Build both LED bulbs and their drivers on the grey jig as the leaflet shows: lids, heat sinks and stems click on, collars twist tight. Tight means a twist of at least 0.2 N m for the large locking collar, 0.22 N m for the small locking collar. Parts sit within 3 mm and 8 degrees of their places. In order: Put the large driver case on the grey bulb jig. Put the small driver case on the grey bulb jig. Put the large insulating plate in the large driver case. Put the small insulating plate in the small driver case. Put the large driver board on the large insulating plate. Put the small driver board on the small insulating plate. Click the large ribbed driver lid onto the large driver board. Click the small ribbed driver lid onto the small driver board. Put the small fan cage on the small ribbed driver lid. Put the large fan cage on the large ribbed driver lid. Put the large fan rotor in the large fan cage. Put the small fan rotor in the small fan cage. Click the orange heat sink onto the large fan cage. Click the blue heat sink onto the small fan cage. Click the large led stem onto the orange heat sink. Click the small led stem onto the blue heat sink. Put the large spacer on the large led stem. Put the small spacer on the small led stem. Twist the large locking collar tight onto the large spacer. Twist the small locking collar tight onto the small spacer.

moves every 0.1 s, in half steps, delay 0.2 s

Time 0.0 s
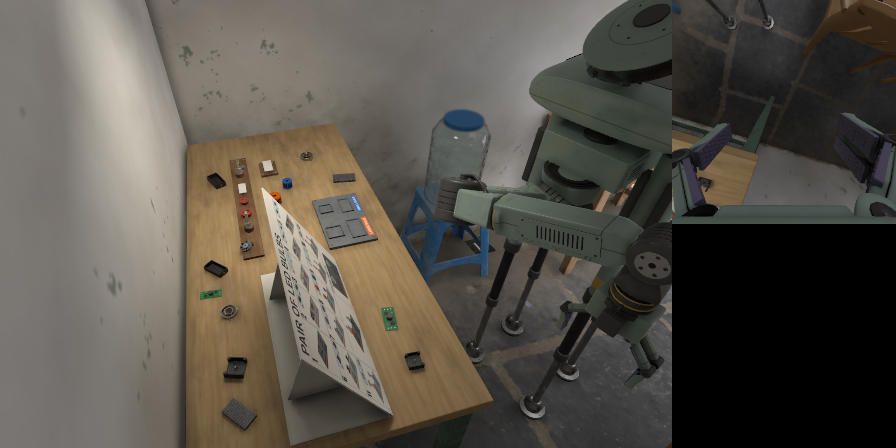C540 R613664354500600500558500418120e563632423

hold
E492511
E473535
E450565
E435585
E437584
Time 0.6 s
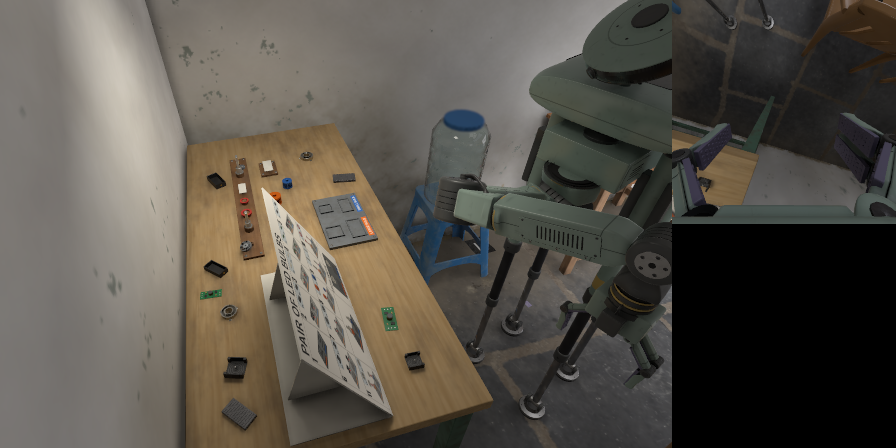C540 R613664354500600500558500418120e563632423

E455560
hold
hold
hold
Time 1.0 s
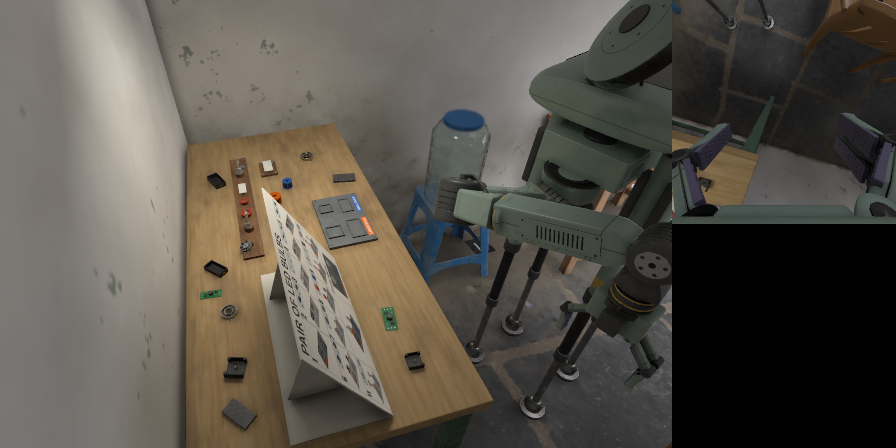C540 R613664354500600500558500418120e563632423

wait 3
E502499
E516494
E543483
E578469
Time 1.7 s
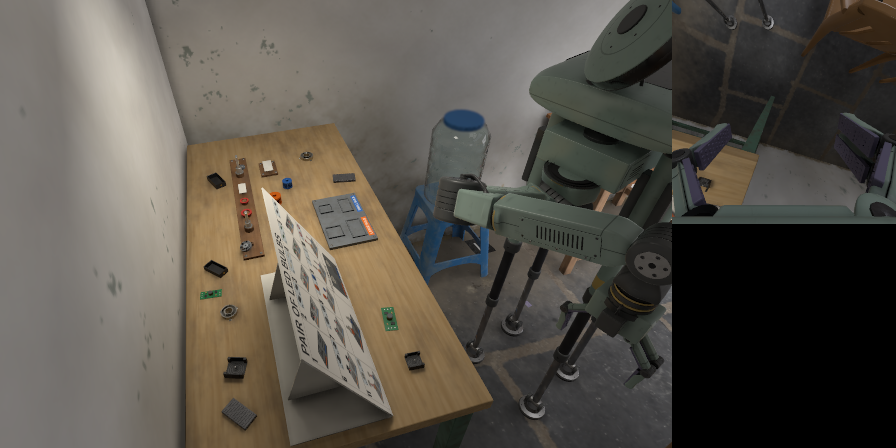C540 R613664354500600500558500418120e563632423

E609457
E628449
E632448
E617454
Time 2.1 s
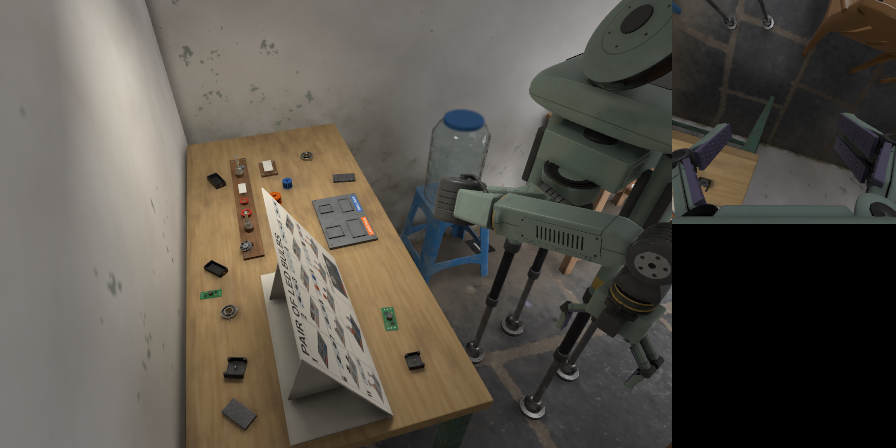C540 R613664354500600500558500418120e563632423

E587465
E552479
hold
hold
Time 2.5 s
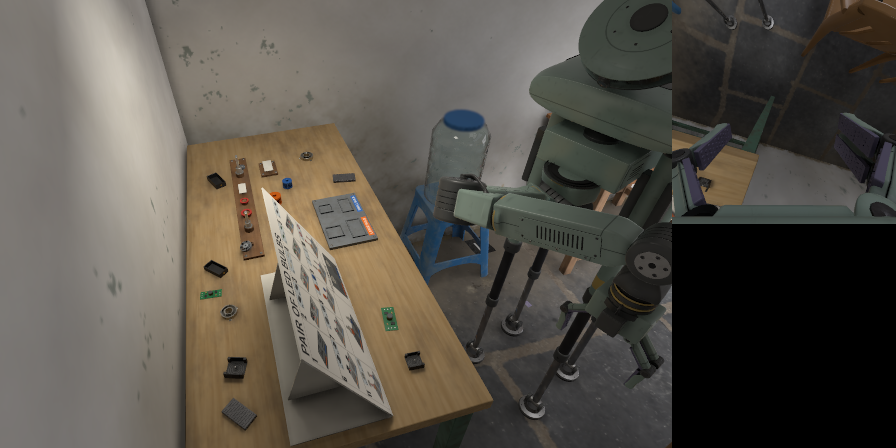C540 R613664354500600500558500419120e563632423

hold
hold
hold
hold
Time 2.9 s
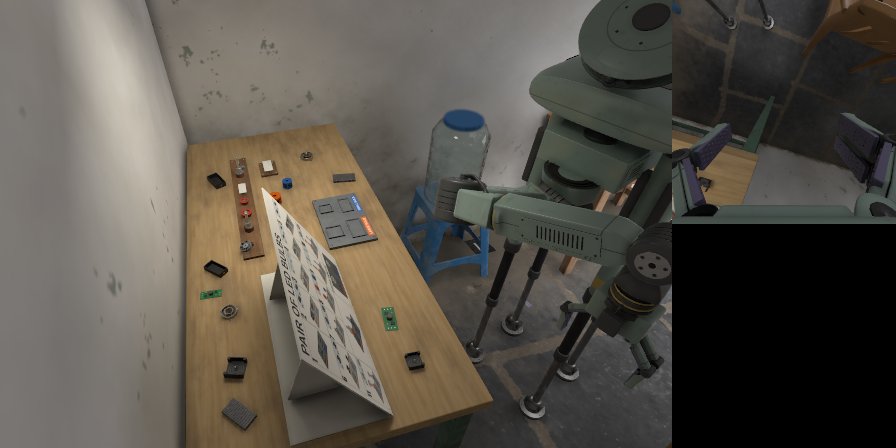C540 R613664354500600500558500419120e563632423

R490492515500508500460
R477482533500520500460
R454478561500536500460
R438480583500548500460
R421482603500558500460
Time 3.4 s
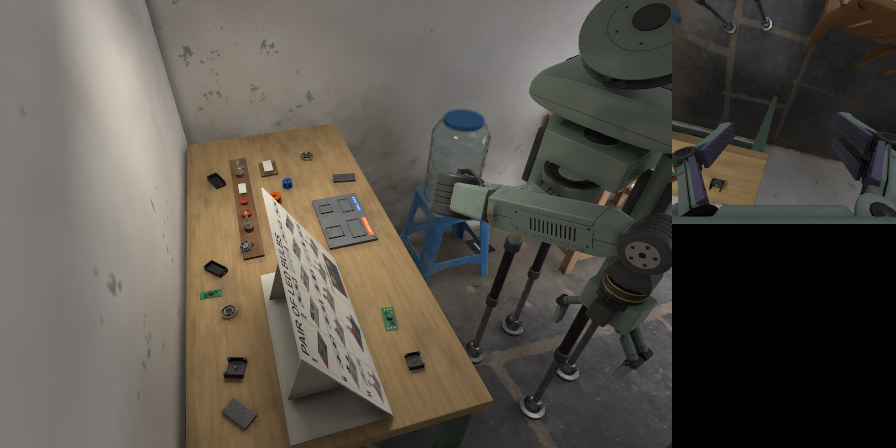C540 R610662358500600500550500414112e562631427

R418486611500562500460
R419490609503562500460
R416492610503562500466
R417494613503562500500e519496646
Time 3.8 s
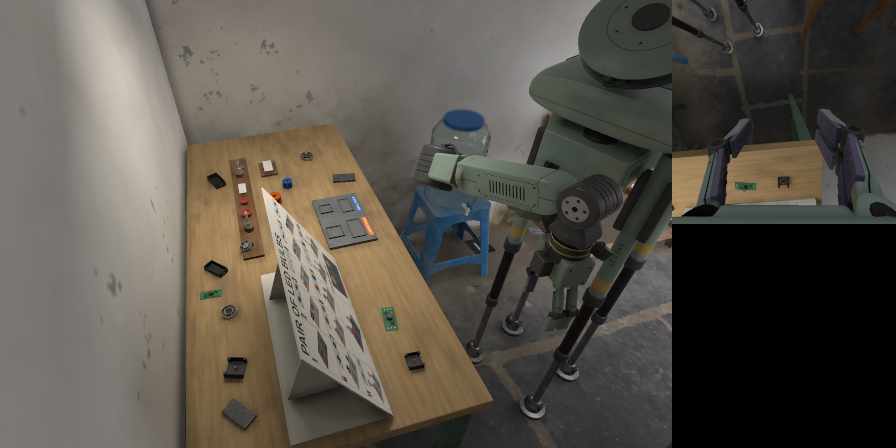C540 R595659379500600499511499401076e557630451

R419496609501560498500e541480650
R425498601502556501500e545486630
R433502590502550501500e539500604
R452506564502534501500
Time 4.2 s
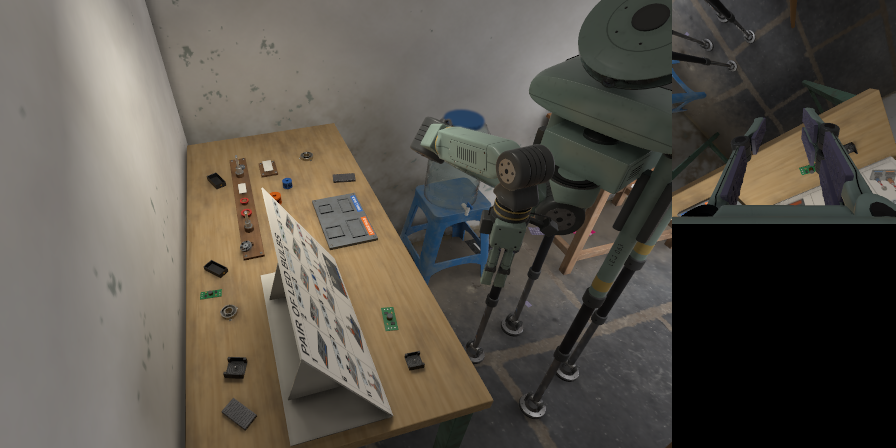C540 R578658402500600499468499405047e560629481

R469506540503520500500
R486504517
R494502505500502500500
hold
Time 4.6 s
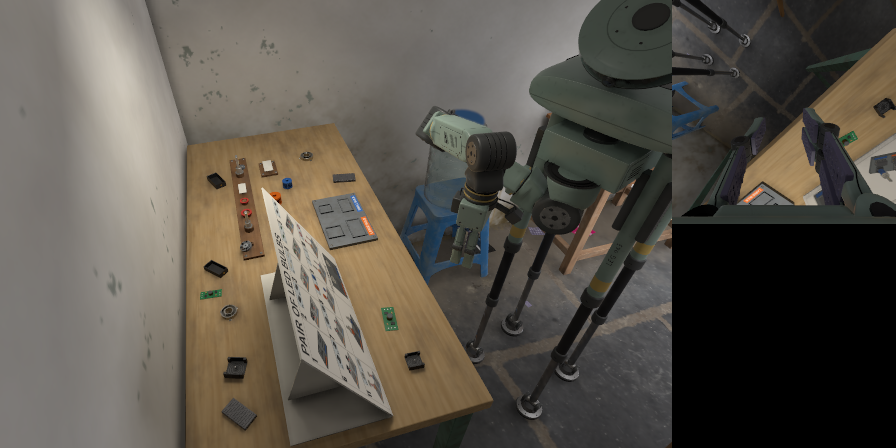C540 R569659414500600500448500415047e566631497

hold
R501500498
B503499494
B510496484
B517493472
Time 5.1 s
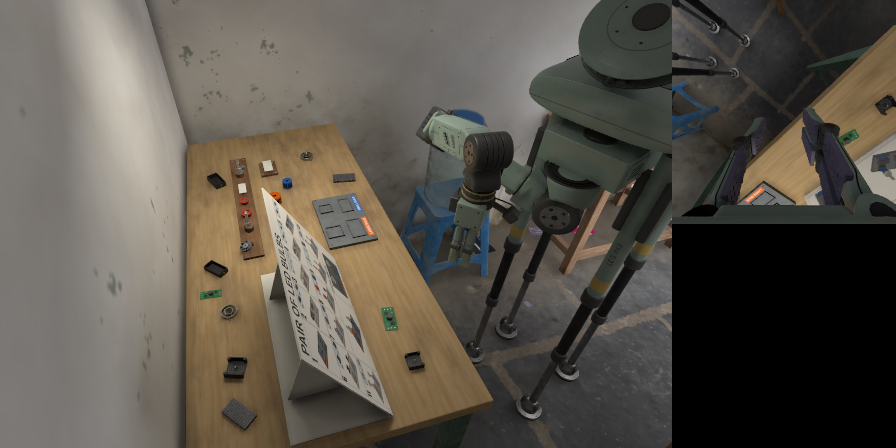C540 R569659414500600500448500415047e566631498

B524490462
B530487451
B535485442
B539483435
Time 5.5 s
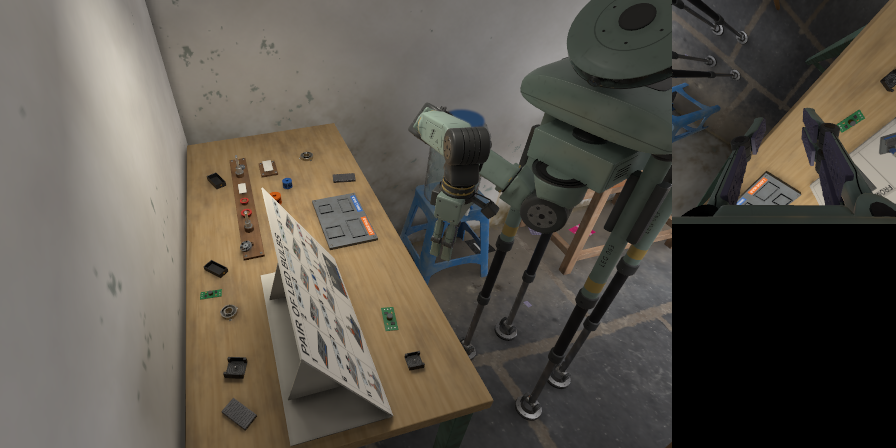C540 R557659421500600500442500418047e560631505

B542481429
B545479423
B546479422
B548478420
